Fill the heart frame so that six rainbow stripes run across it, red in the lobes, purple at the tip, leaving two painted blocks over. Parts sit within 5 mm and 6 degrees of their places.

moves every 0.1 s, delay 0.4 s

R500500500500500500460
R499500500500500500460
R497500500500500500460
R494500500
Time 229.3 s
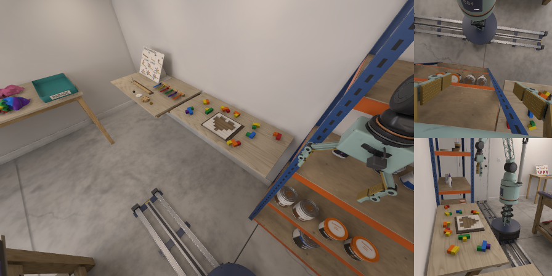C547 R610621310500600500427500569176e573444245

R490500500500500500460
R487500500500500500460
R486500499500500500460
R489500499500500500460
R493500500500500501460
R497500500500500501463
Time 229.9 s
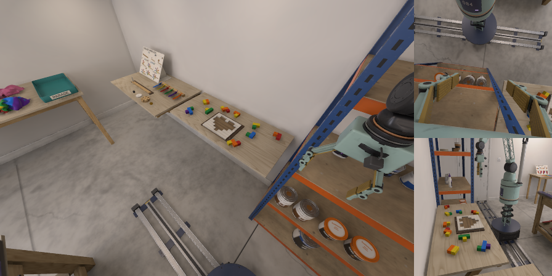C547 R607621310500600500427500569136e571444245

hold
hold
hold
hold
B500502500
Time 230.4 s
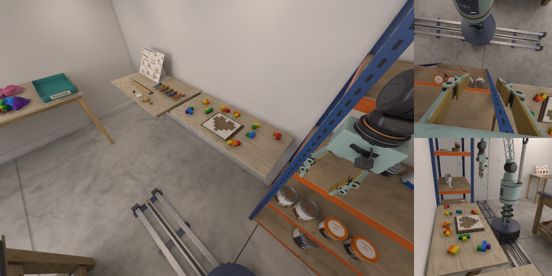C547 R602621310500600500427500569072e569444244

B500508500
R500500501 B500517500
B500526500
B499534500
B499542500
B500549500
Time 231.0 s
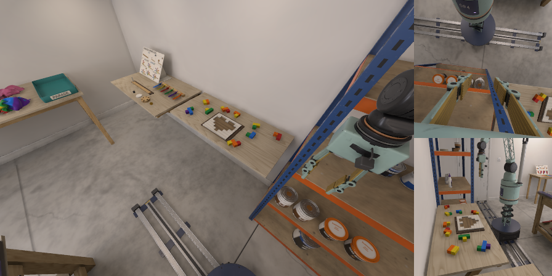C547 R602621310500600500427500569070e569444245

B500555499
B499560499
B499564500
B499567500
B499569500
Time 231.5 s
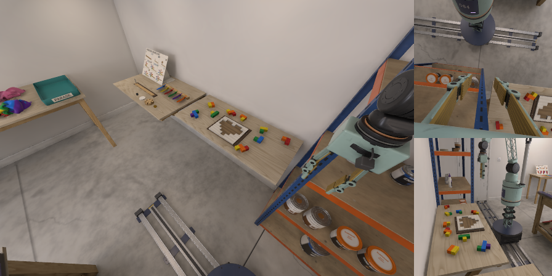C547 R602621310500600500427500569070e567444246

B499570499
B500570499
B500570499
B499567500
B498564500
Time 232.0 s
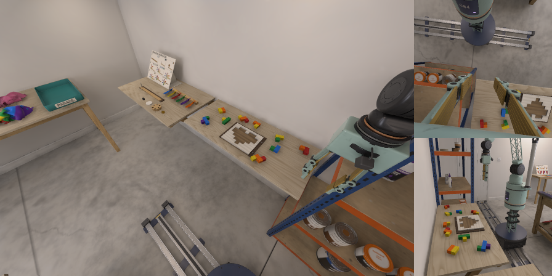C547 R603621310500600500427500569070e567444247

B499559500
B500554500
B500548500
B499541500
B499533500
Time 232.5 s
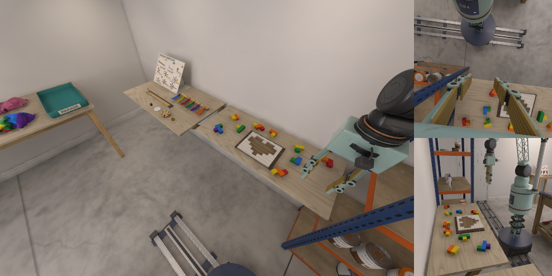C547 R603621310500600500427500569070e567444247

B500525500
B500516500
B500508500
hold
hold
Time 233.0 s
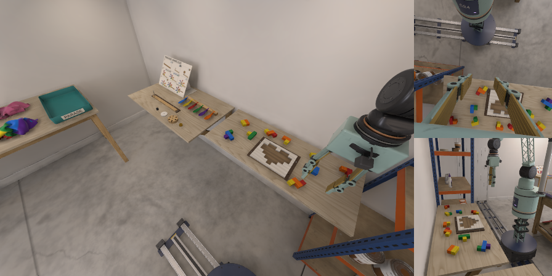C547 R603621310500600500428501569070e569444245

hold
hold
hold
hold
R503505503500501500500
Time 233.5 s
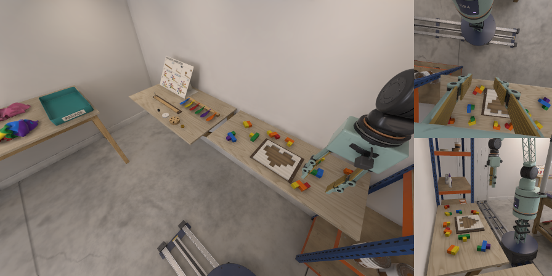C547 R603621310500600500427500569070e570444245

R507512507500503500500
R516525515500506500500
R525535523500509500500
R533542531500512500500
R538544536500514499500
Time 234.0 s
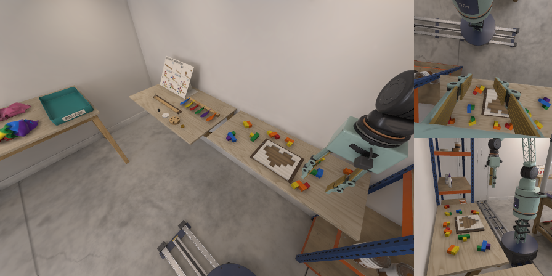C547 R604623311500600500429500570070e571445247

R540544538501514499500
R540545538502514499500
R535545532502512498500
R528545526502510497500
R517544517502506497500
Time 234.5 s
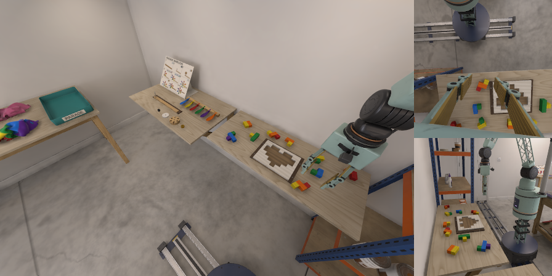C547 R620643327498600498445501583070e590459274

R509543509502503498500
R503542503
R501538500
R500528499
R500516500
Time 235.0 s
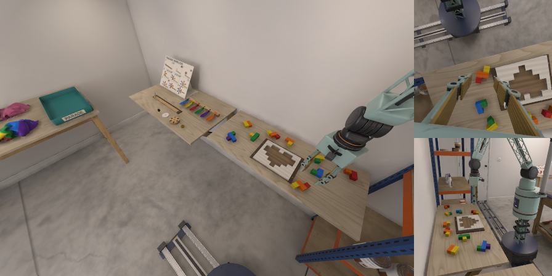C547 R632666338498600498458501591070e605477294

R500507500
hold
hold
hold
hold
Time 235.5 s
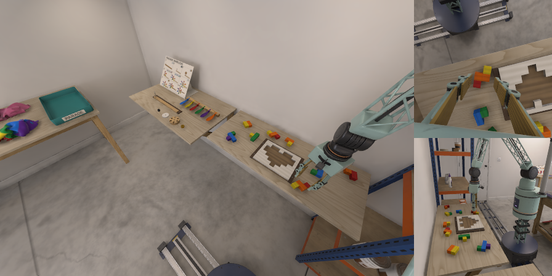C547 R633679338500600499458500591070e610485301

R499504499500501500500
R498508498500502500500
R498513498
R499515498
R500514498
R500511499
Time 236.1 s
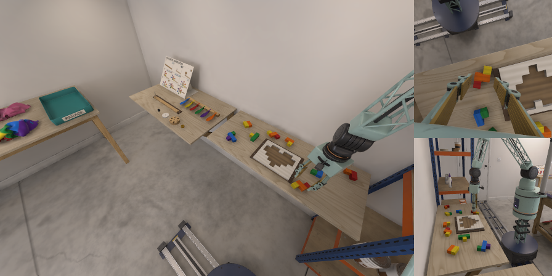C547 R632681338500600500459500591070e610486302

R499506500
R500504500
R500502500
hold
R500500500500500500470
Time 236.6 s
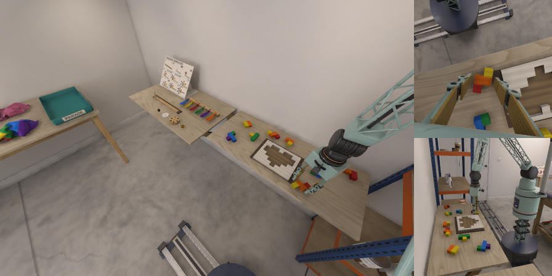C547 R632687338500600500460500592070e612490305

hold
hold
hold
hold
hold
hold
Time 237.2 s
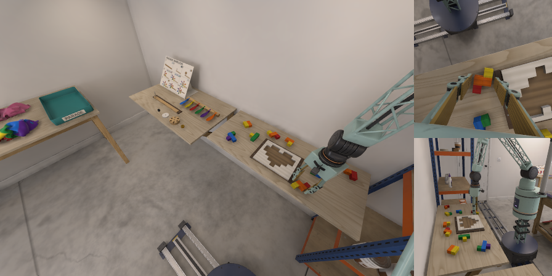C547 R632687338500600500460500592066e612491306

hold
R500495500
R500488500
R499478502
R498472505
R494477515500498500500
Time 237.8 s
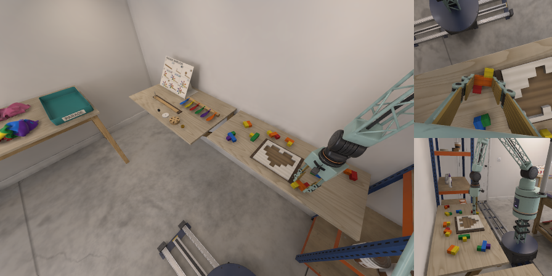C547 R632687337500600500460500592053e612490305

R490486527500495500500
R485496542499492500500
R482499551500491500500
R480501557501490500500
R479500559502489500500
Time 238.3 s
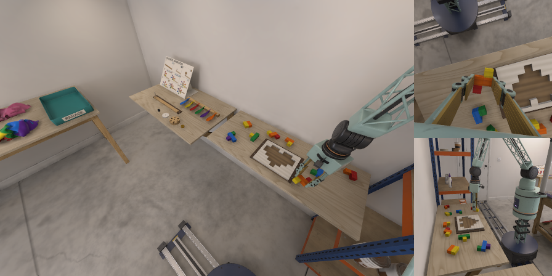C547 R630676343500600500457500590053e606484302

R478500560502489501500
R478500559502489501500
R479501559502490501500
R480501558503490500500
R481504552503491500500
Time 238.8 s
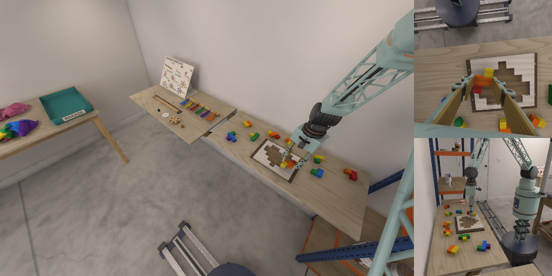C547 R620676371500600498441502581053e595491315

R484506543503492500500
R490510530503495501500
R495511517502497501500
R498509506
hold
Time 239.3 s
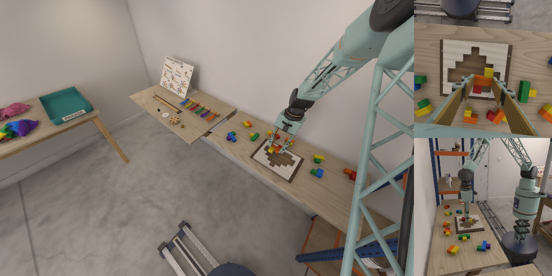C547 R610677398501600498429502570053e587502327

R500500499
hold
hold
hold
R500502500
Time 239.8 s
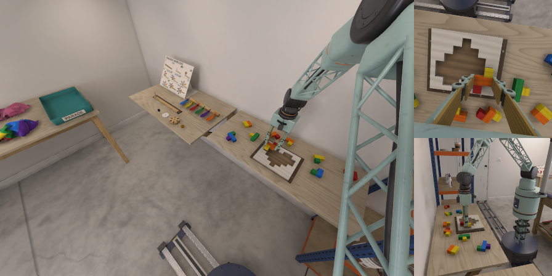C547 R608680403500600500427500568053e586505330

R500504500
R500505500
R500505500
R500505500
R500505500
R500505500
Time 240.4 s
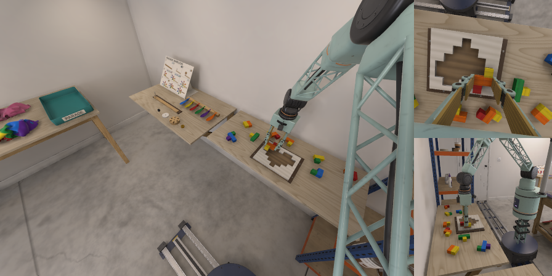C547 R608681403500600500427500568053e587506330

R500504500
hold
hold
hold
R500500500500500500510
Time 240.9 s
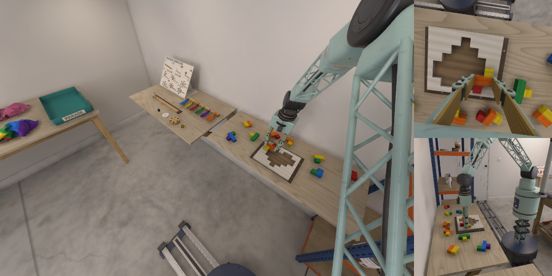C547 R608684403500600500427500568053e587508332

R500500500500500500508
hold
hold
R499497500
R499492500
R499485502
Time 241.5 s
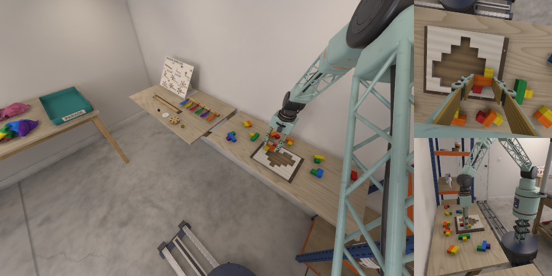C547 R608684403500600500427500568062e587508332

R498480505500501500500
R494482515500504500511
R489489526500507500500
R484498539500510500500
R480501548500513500500
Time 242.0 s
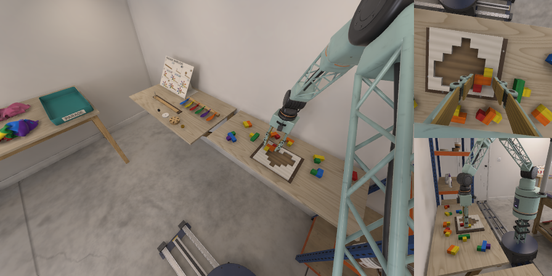C547 R608680403500600500427500568062e586505330

R477501554500515500500
R476501556501515500500
R476501556502515500500
R476501556502515500500
R476501556502515500500
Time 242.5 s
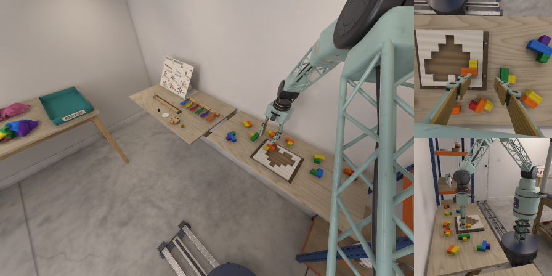C547 R600676421500600499439501579073e579514338

R476502555502515500500
R479503550503514500500
R483505541503511500500
R489508529503507500500
R493511516503504500500
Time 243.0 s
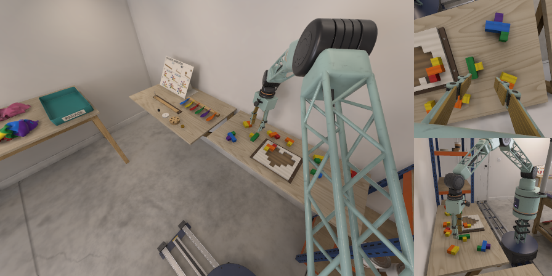C547 R588676449500600498463502593073e571535351

R498511507
hold
hold
hold
hold
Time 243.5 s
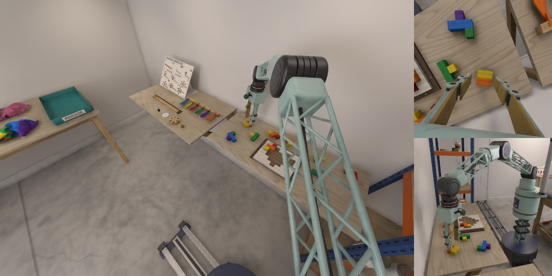C547 R581680465500600499477501597073e567551357

R500500500500500500500
hold
hold
R500504501
R500508501
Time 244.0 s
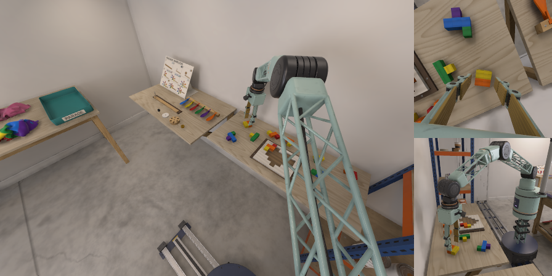C547 R581680465500600500477500597073e568549356

R500514501
R500515501
R500515500
R500512500
R500507499
R501503500
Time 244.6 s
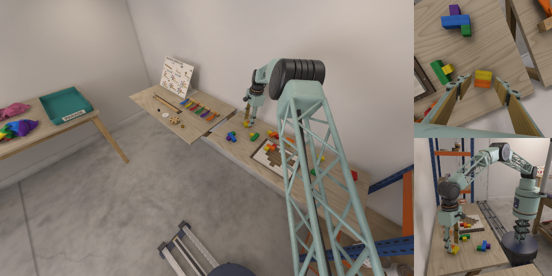C547 R581684465500600500477500597073e568553357

hold
hold
R499500500500500500468
hold
hold
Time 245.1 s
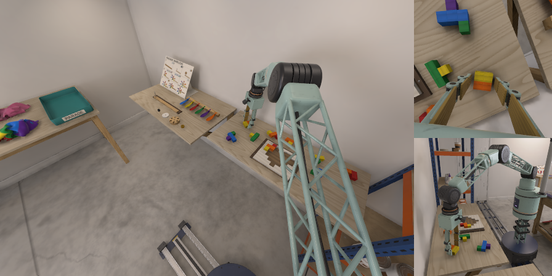C547 R581688465500600500477500597073e568555358

hold
hold
hold
hold
hold
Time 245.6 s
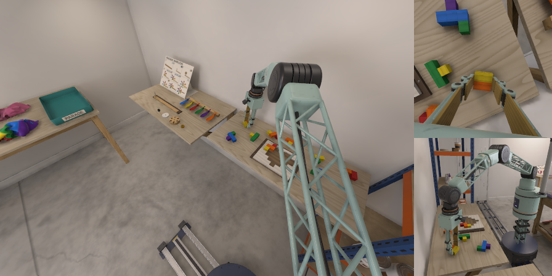C547 R581688465500600500477500597054e568555358

R500494500
R501487500
R501476498
R503470495500499500500
R508471484499497500500
R515478473499495500500
R522489460499492501500
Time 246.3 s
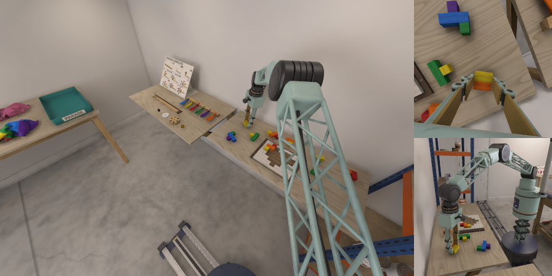C547 R581683465500600501477500597054e568551357

R527495452499490501500
R530499447499490500500
R531500445498490500500
R531499444497490500500
R531499445497489500500
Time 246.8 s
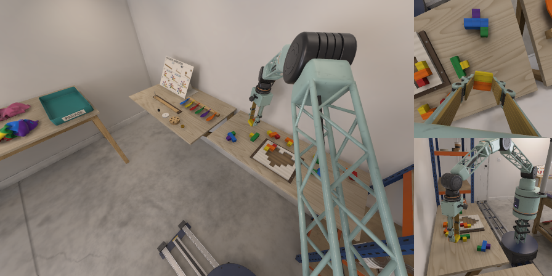C547 R590674450500600502467498594054e573530348

R531500445497489500500
R531500445497489499500
R531500445498490499500
R531500445498490500500
R532500445498490500500
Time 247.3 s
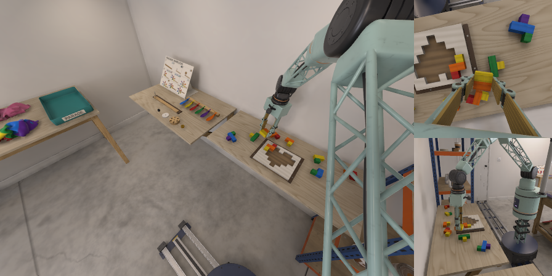C547 R606674421500600502450498586054e583511334

R531500446497489500500
R529500449497490499500
R526502454497491499500
R520509465498493500500
R514516477498495500500
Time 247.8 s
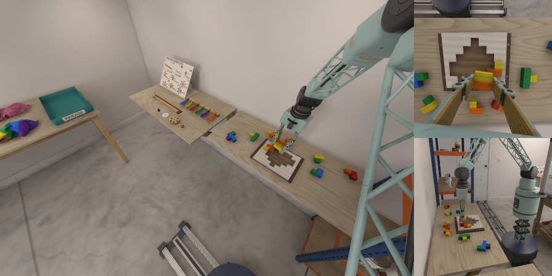C547 R622674393500600502434498575054e595498321

R508519489
R503515497
R500508500
hold
hold
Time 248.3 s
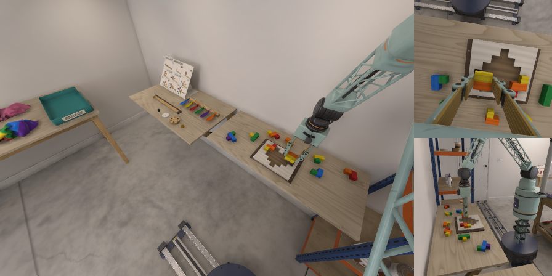C547 R631679377499600500426499568054e603497317

hold
hold
hold
R501501500
R501502500
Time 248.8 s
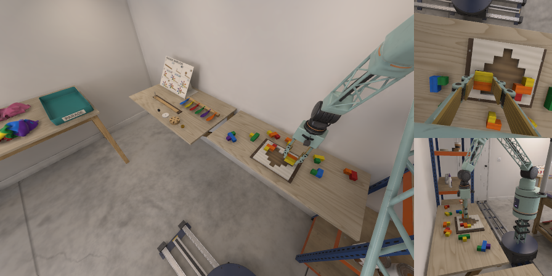C547 R631681377500600500426500568054e603498318

R501504500
R500505500
R500505500
R500505500
R500504500
R501503500
